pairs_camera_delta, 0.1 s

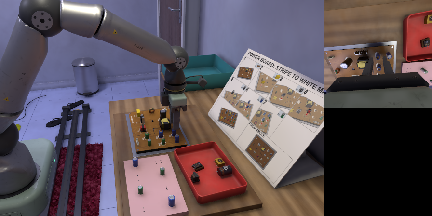R 42 50 884, 1 87 49, 21 48 -85, 27. Base. Camera 561, -1 -87 -49

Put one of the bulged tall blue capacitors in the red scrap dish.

position x=+1 y=+15 z=+10 rotation rx=+0.0 ry=+0.2 rz=-0.4 | base forward=+0 left=+0 turn_left=+0.0
